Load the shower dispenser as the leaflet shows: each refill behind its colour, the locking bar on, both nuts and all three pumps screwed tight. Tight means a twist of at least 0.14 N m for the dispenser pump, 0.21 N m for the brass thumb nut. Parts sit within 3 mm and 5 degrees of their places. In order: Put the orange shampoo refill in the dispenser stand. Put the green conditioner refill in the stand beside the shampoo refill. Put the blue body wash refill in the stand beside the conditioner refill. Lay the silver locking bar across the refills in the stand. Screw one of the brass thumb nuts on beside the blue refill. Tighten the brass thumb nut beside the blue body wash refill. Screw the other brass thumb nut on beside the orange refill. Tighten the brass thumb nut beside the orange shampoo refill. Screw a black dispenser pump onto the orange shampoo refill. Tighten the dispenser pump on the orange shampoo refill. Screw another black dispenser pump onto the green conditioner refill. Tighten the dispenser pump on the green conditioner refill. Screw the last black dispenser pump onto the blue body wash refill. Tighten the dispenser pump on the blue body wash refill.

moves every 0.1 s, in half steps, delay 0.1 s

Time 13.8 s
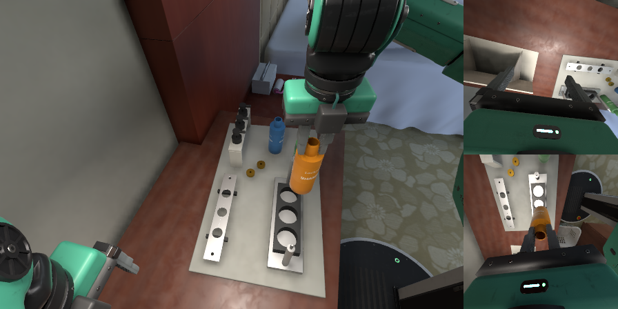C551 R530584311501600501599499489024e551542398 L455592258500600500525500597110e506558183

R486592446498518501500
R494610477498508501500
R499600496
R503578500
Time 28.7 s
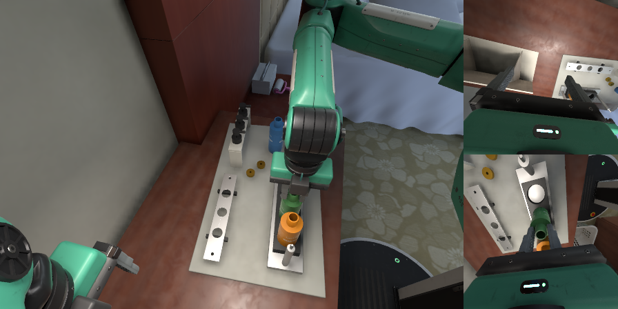C551 R530624317501600500598499478035e554562406 L455592258500600500525500597110e506559183

R503478500
R502456503
R502448530
R501454563
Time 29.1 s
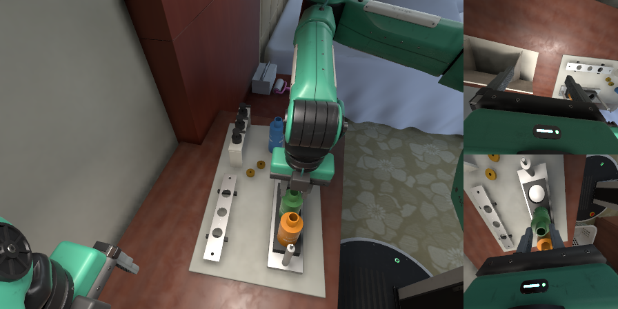C551 R530618318501600500598499478035e556558408 L455592258500600500525500597110e506559183

R501476590
R500496606
R502504612e585508567
R502506609500500500515e585510560
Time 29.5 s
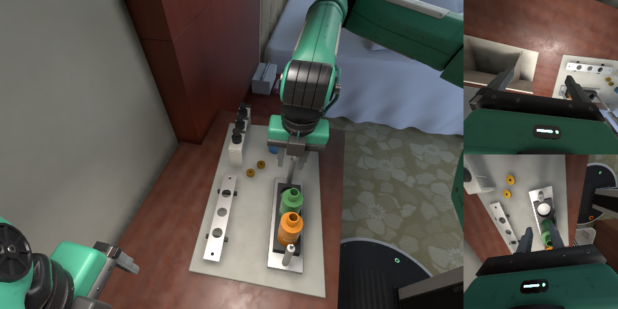C551 R529614339501600500598499478035e573559423 L455592258500600500525500597110e506559183

R501506608e586510554
R502508609
R502508609
R500506606
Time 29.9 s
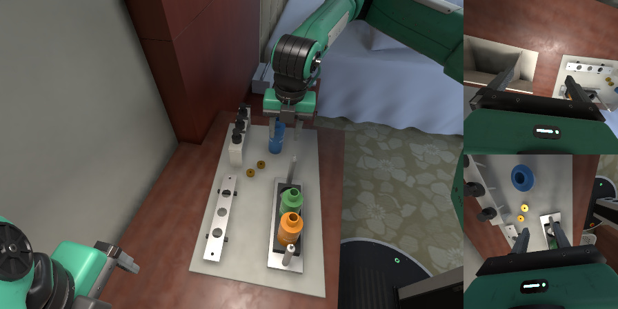C551 R529616363501600499598499478050e593561434 L455592258500600500525500597110e506559183

R502504588501500502500
R501502563
R501502536
R500500517
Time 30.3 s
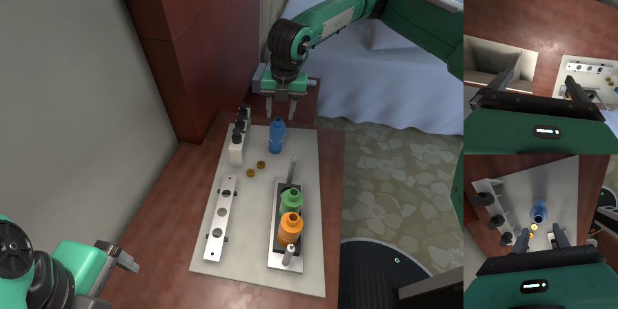C551 R529617380500600499598500478050e603563437 L455592258500600500525500597110e506559183

hold
R503498500
hold
R502498499
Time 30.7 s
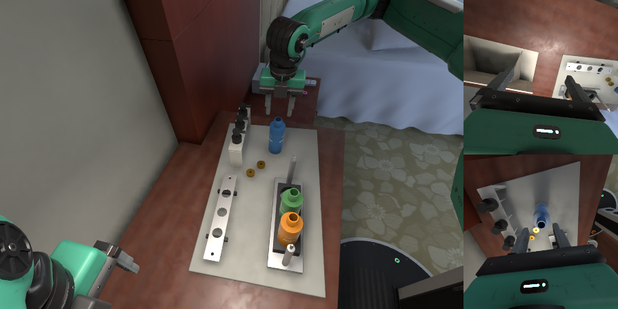C551 R529618382500600500598500478050e604564438 L455592258500600500525500597110e506559183

hold
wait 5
R502498496
hold
R502498499
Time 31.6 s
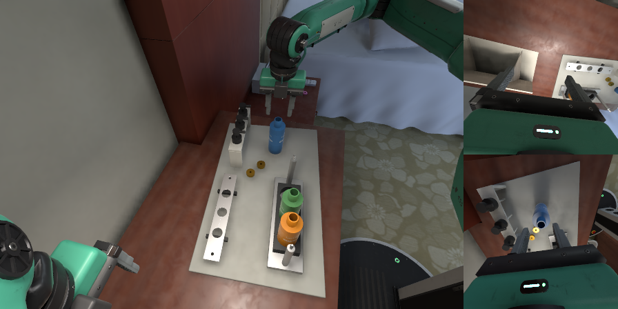C551 R529618381500600500598500478050e603563438 L455592258500600500525500597110e506559183

hold
R502500499
R503510498
R503522498
R503534498
R502538499e493504497
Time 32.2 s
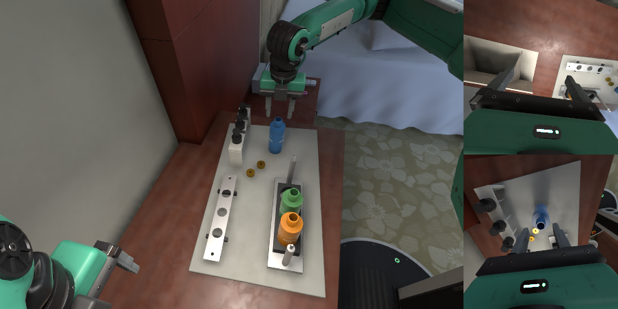C551 R529621381500600500598500478050e603565438 L455592258500600500525500597110e506559183

R502532499e494506499
R502522499e493510497
R502516499e493508497
R502508499e497504500
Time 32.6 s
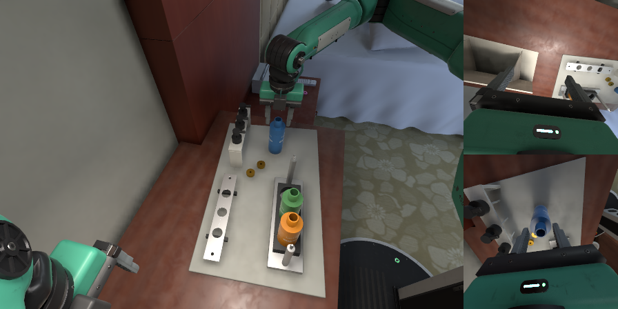C551 R529628381500600500598500478050e603567438 L455592258500600500525500597110e506559183

hold
hold
R502498499500500500460
R502498499500500500460
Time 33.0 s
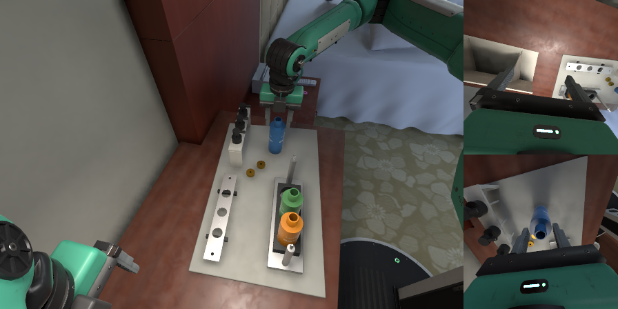C551 R529629381500600500598500478050e603567438 L455592258500600500525500597110e506559183

R502498499500500500460
R502498499500500500476
hold
hold
R502474499
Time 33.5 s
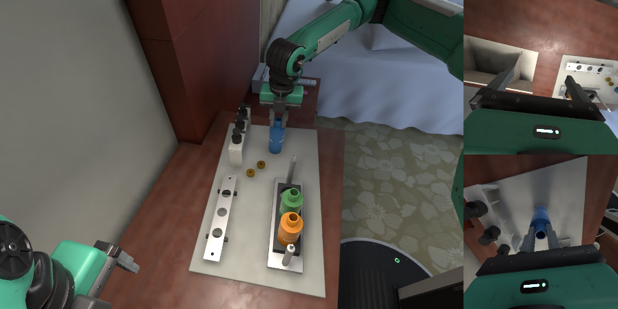C551 R529629381500600499598500478024e603567438 L455592258500600500525500597110e506559183

R500448497
R493426480
R485418459
R470438431
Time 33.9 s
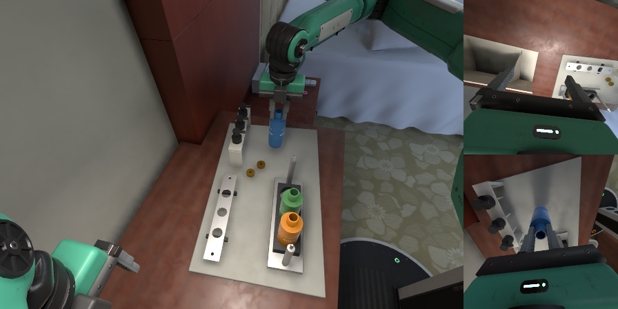C551 R528615377500600499598500478024e599562436 L455592258500600500525500597110e506559183

R459468409e409476462
R455486400e398482451
R461494398e401490445
R481496395e415492448
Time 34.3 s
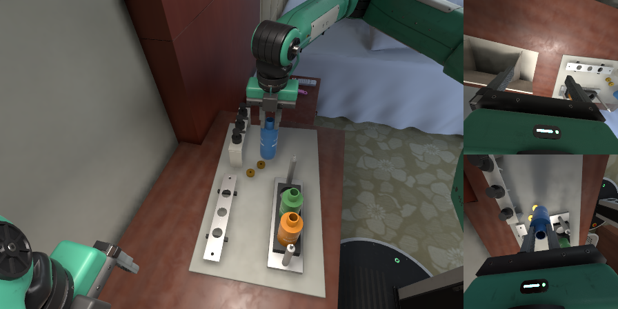C551 R518611356501600500598499478024e578558426 L454592258500600500525500597110e506559183

R505496398e429494450
R540496409e454490464
R568498426500500500500
R570504447
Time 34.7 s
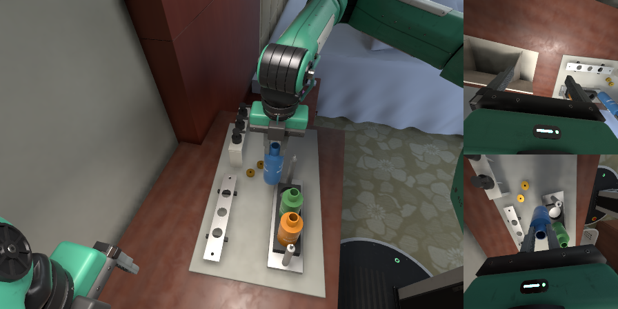C551 R525611336500600500598500478024e568556418 L455592258500600500525500597110e506559183

R556514465
R532522482
R512522496
R504516499
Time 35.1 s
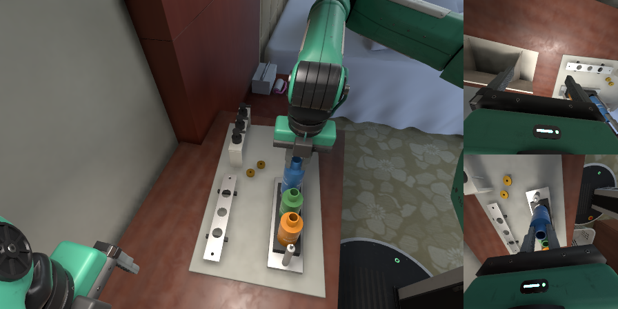C551 R532615331501600500598499478024e566558417 L455592258500600500525500597110e506559183

R503508500
hold
hold
hold
hold
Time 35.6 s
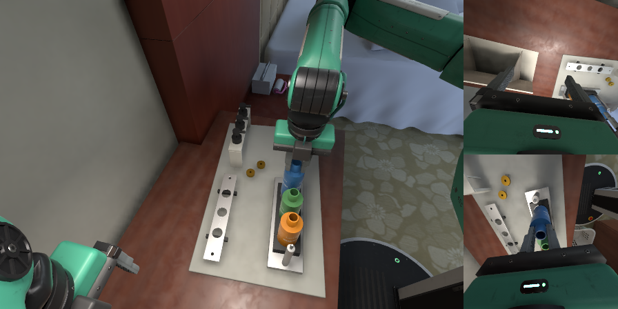C551 R533617331501600500598499478024e566559417 L455592258500600500525500597110e506559183

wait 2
R502500499
R502502499
R503506500
R503508500
R503508500
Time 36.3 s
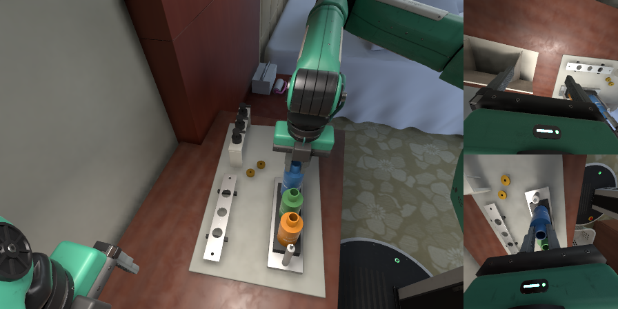C551 R533618331501600500598499478024e566560417 L455592258500600500525500597110e506559183

R502506499
R502506499
R503508500
R503508500
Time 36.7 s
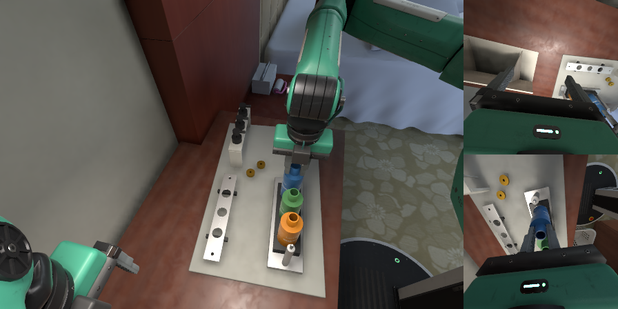C551 R533620331501600500598499478024e566561417 L455592258500600500525500597110e506559183

R503508500
R502508499
R502508499
R501508502
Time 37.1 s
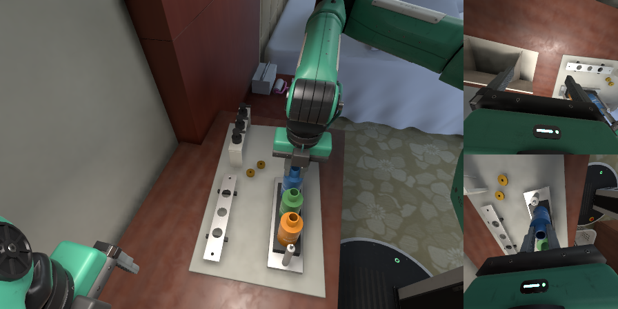C551 R533623331501600500598499478024e566562417 L455592258500600500525500597110e506559183

R503508500
R503508500
R502508499
R502508499
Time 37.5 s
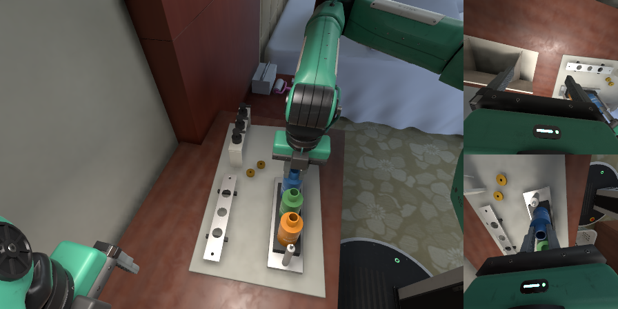C551 R533625331501600500598499478024e566563417 L455592258500600500525500597110e506559183

R503498500
hold
hold
hold
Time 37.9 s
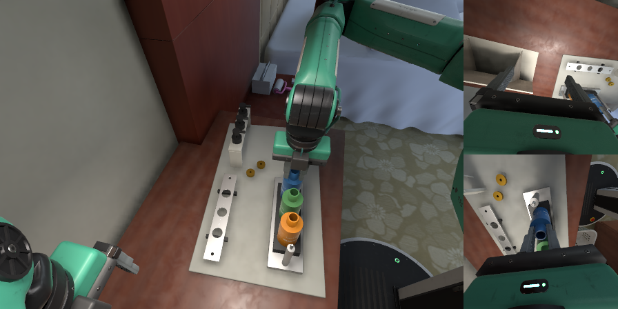C551 R533625331501600500598499478024e566563418 L455592258500600500525500597110e506559183

hold
hold
R502498499500500500511
hold
hold
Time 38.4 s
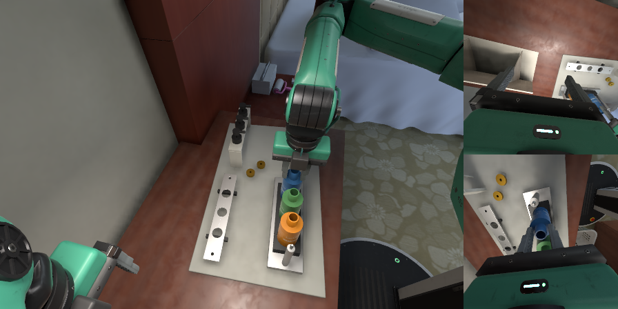C551 R533625331501600500598499478035e566563417 L455592258500600500525500597110e506559183

hold
R501492502
R501470502
R493452500
R462452498
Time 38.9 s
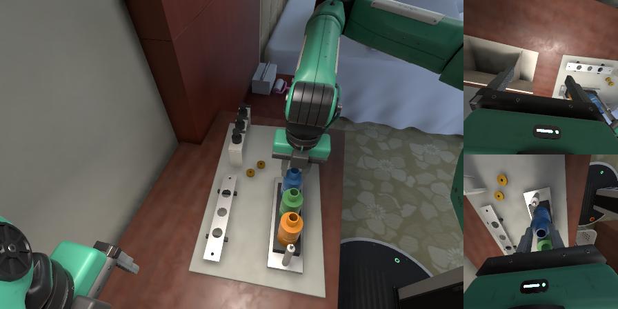C551 R532621331501600500598499478035e566561417 L455592258500600500525500597110e506559183

R428466496500498500500
R403490496
R394508497500498500500
R392516497500498500500e457510457
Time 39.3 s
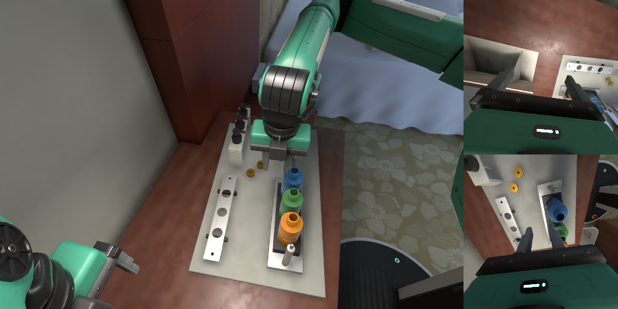C551 R515616331501600500598499479035e558560411 L455592258500600500525500597110e506559183

R394522497498496501519e455512451
R400540498e458524452
R416562499e462538454
R447586499e475546469
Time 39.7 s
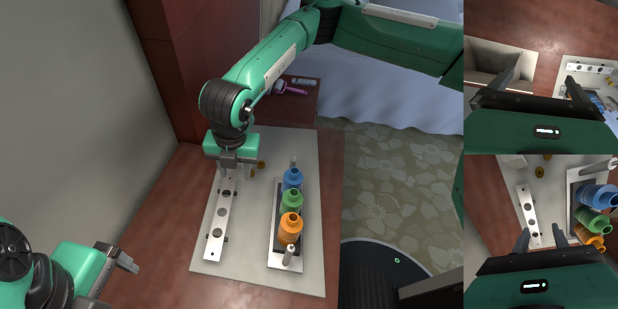C551 R492623330501600499598498481054e550565401 L455592258500600500525500597110e506559183

R476596500
R494582502
R501558502
R503534500501498502500
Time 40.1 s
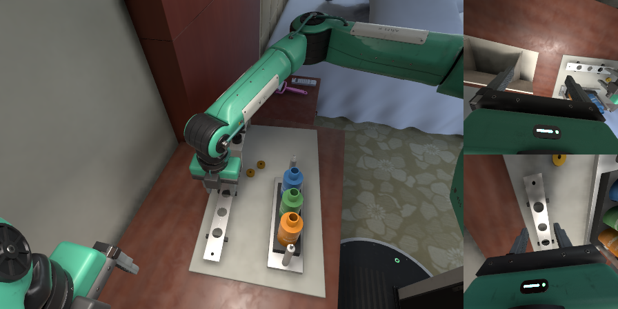C551 R486641330501600499598499481054e548574398 L455592258500600500525500597110e506559183

R503514500
R503504500
hold
hold
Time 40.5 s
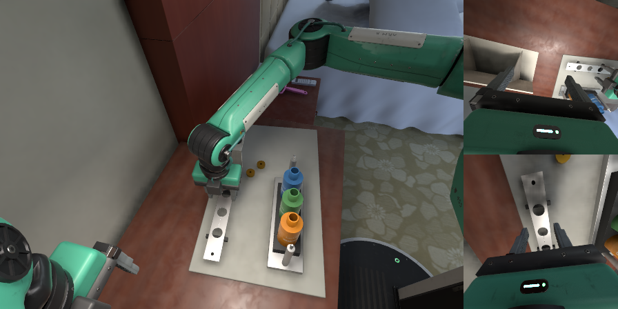C551 R486645330501600500598499482054e548575398 L455592258500600500525500597110e506559183

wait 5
R502498503
hold
hold
R503512500
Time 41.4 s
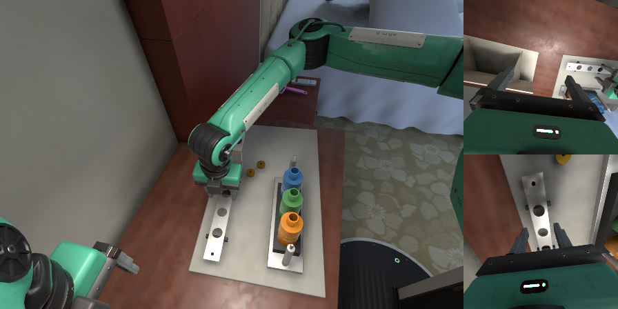C551 R486645330501600500598499482054e548575398 L455592258500600500525500597110e506559183

R504526502
R504534502
R502536503
R503532500
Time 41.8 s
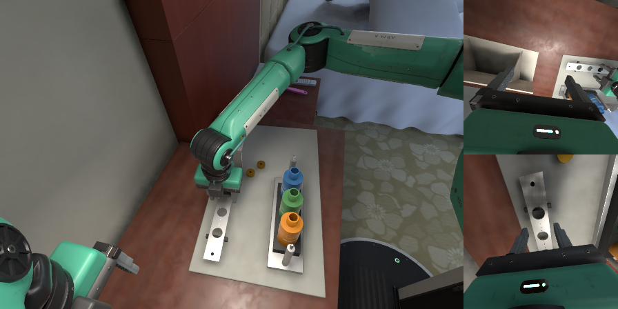C551 R486651331501600500598499482054e548578398 L455592258500600500525500597110e506559183

R503524500
R503512500
R503504500
hold
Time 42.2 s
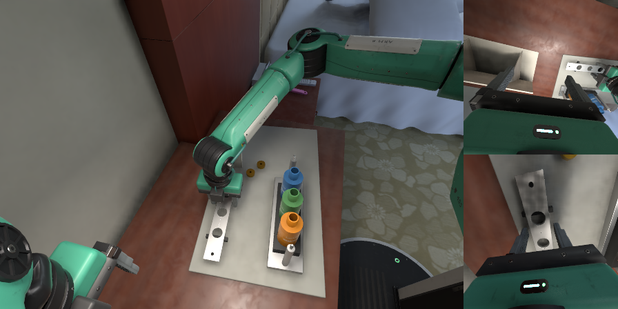C551 R486656331501600500598499482054e548580397 L455592258500600500525500597110e506559183

R503500500500502500460
R502500499500502500460
R502498499500500500460
hold
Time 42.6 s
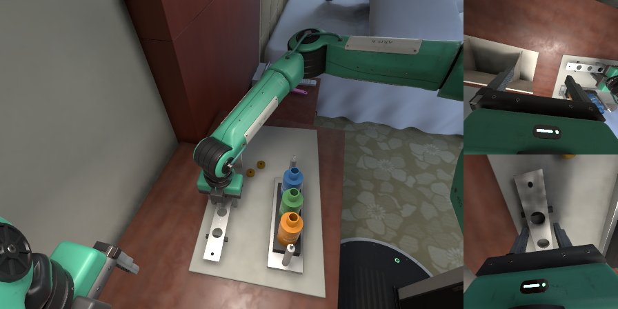C551 R486656331501600500598499481054e548580397 L455592258500600500525500597110e506559183

hold
hold
R501498502500500500460
R501498502500500500490
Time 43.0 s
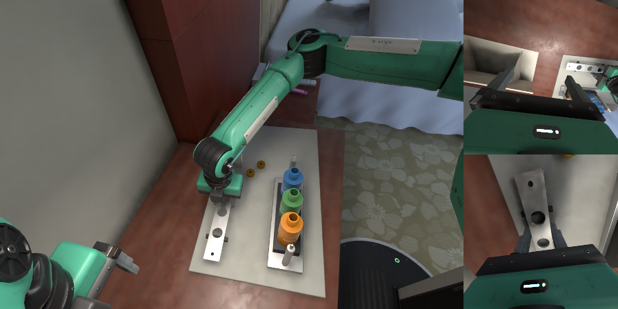C551 R486656331501600500598499482042e548580397 L455592258500600500525500597110e506559183

R503498500500500500490
R503498500500500500490
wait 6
R503472500
R503440500
R504404499
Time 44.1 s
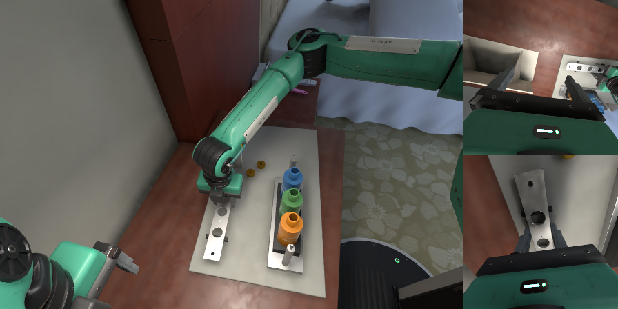C551 R487652331501600500598499482042e548577398 L454592258500600500525500597110e506559183

R514384499
R544388496
R573404492
R597424487500500500500e529456533
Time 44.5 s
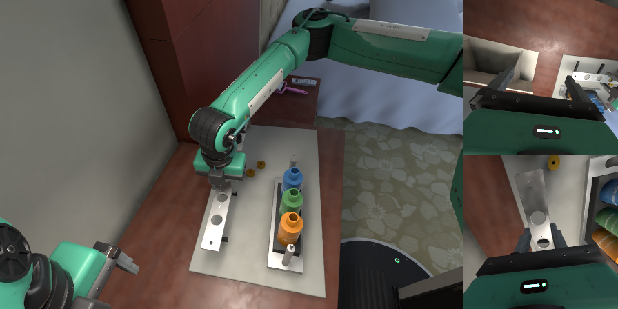C551 R493629330500600500598500481042e552566403 L455592258500600500525500597110e506559183

R613442485
R619452483
R617456484
R603470485
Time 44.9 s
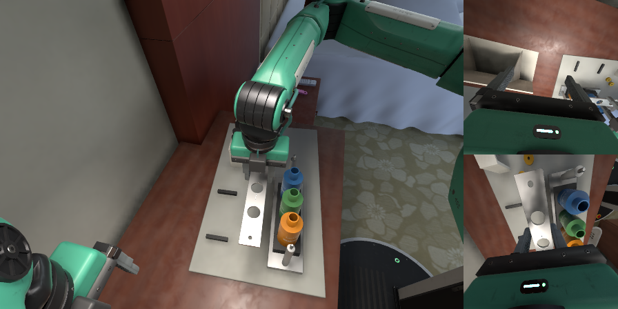C551 R517617326500600500598500482042e559559410 L455592258500600500525500597110e506560183

R581486489
R547506493
R519520496
R506518498
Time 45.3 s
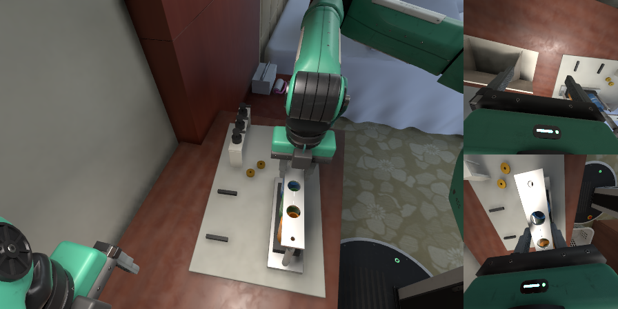C551 R531616325501600500598499482042e560559412 L455592258500600500525500597110e506560183

R502508499498500501500
R503502500
R503500500
hold
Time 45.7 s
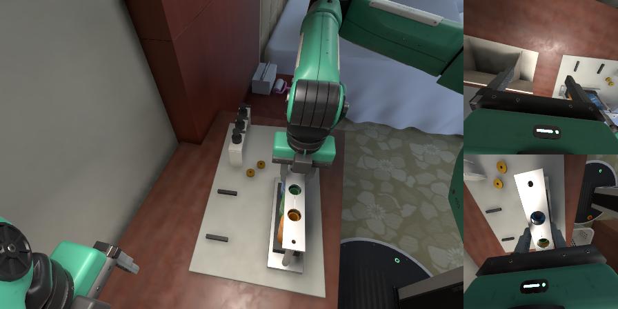C551 R531618324501600500598499482042e560560412 L455592258500600500525500597110e506560183

hold
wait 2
R503500500
R501502502
R501506502
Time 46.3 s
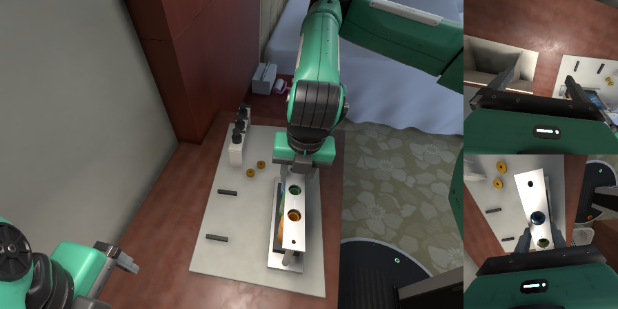C551 R531618325501600500598499482042e560561412 L455592258500600500525500597110e506560183

R502508499
R502508499
R503508500
R503508500
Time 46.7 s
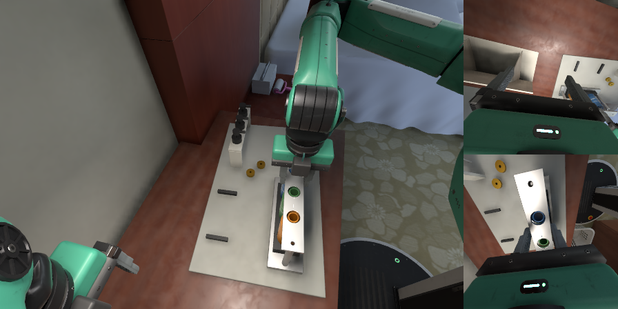C551 R531621324501600500598499482042e560562412 L455592258500600500525500597110e506560183

R503508500
R503508500
R503508500
R503508500
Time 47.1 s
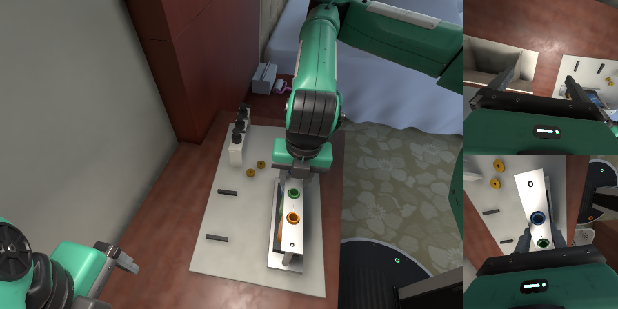C551 R531623325501600500598499482042e560563412 L455592258500600500525500597110e506560183

R502508499
R502506499
R502506499
R503508500500500500500
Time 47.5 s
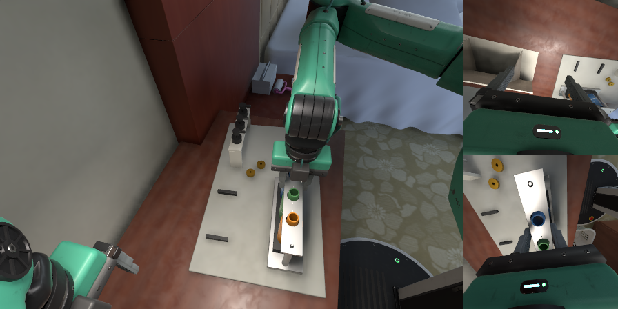C551 R531625324501600500598499482042e560564412 L455592258500600500525500597110e506560183

R503508500
R503508500
R503506500
R503498500
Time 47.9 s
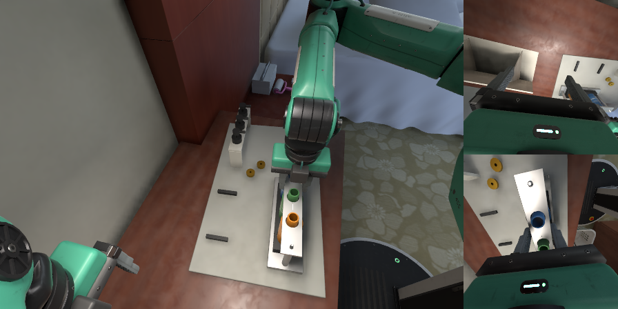C551 R531626324501600500598499482042e560565412 L455592258500600500525500597110e506560183

hold
hold
hold
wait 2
R500498500500500500511
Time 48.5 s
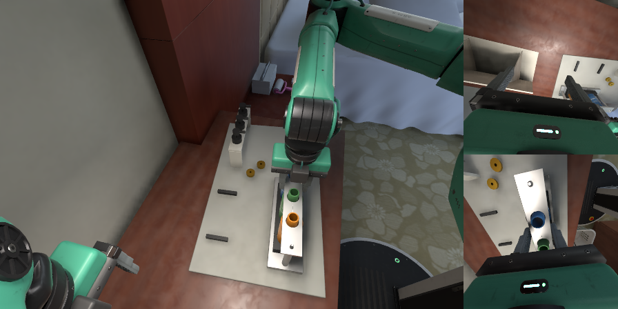C551 R531626324501600500598499482042e560565412 L455592258500600500525500597110e506560183

hold
hold
hold
R503492500
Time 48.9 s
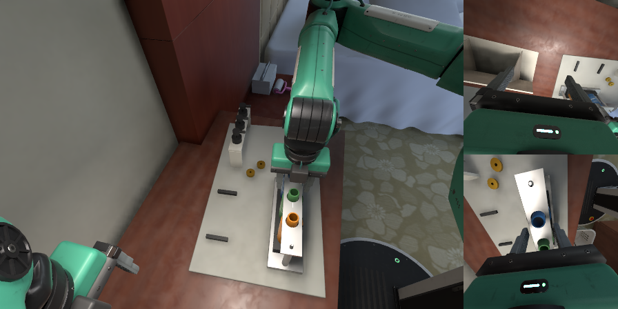C551 R531626324501600500598499482053e560565412 L455592258500600500525500597110e506560183

R503468500
R501444504500494500500
R496430518500478500500
R491440531500460500500
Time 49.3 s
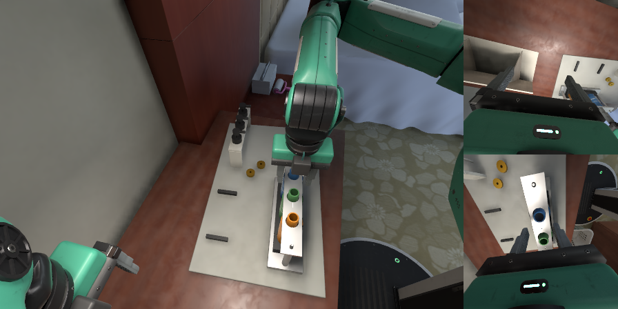C551 R530616326501600500599499489053e562560413 L455592258500600500525500597110e506560183

R484476546500440500500
R479510557500426500500
R478524562500422500500e535522531
R478524562500422500500e535516529
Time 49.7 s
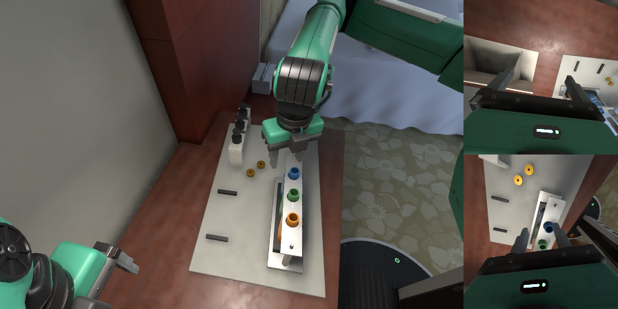C551 R526615338501600499592499540053e569562420 L455592258500600500525500597110e506560183

R479524560501420502500
R478524558501420502488
R479524560500422500500
R479526560500422500500
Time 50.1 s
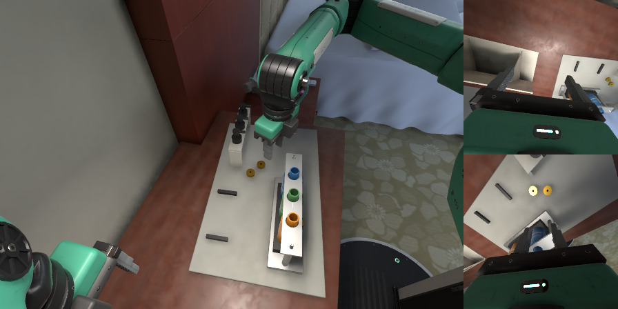C551 R521621351501600500553500585041e576567425 L455592258500600500525500597110e506561183

R479532560498420501500e527514517
R480546554498426501500
R486576539501446502500
R492596523501466502500
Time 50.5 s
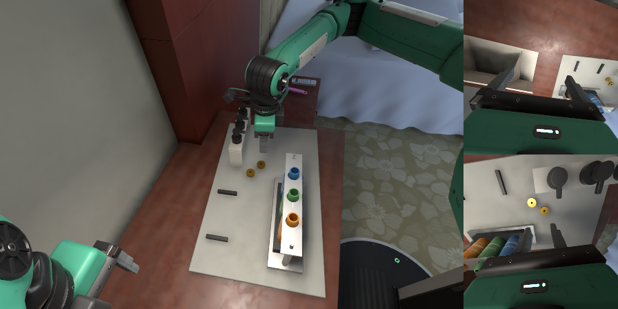C551 R516633362500600499503501600041e581572429 L455592258500600500525500597110e506560183

R497584510501484502500
R501560502
R502534499
R502514499500500500500
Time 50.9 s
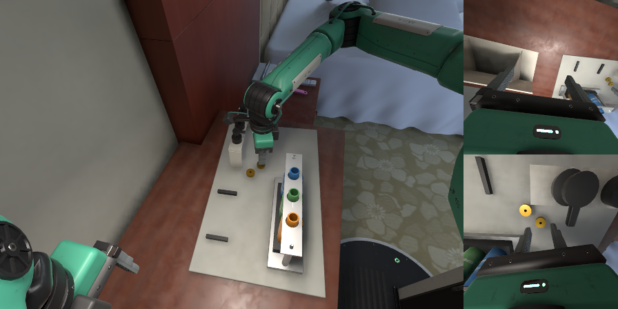C551 R515647364500600499496501600041e582579428 L455592258500600500525500597110e506560183

R502502499
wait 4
R502500499
hold
R500500497
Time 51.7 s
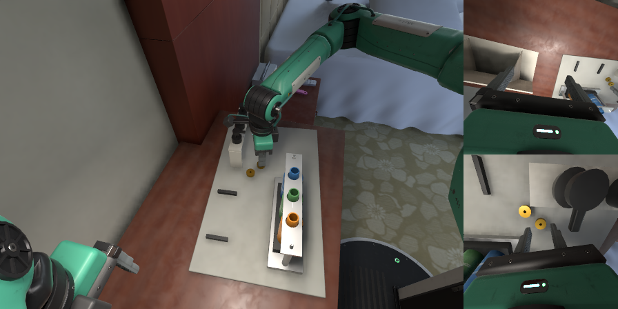C551 R515648364500600499496501600041e581579428 L455592258500600500525500597110e506560183

hold
hold
R503520498500504500500
R503538498500508500500
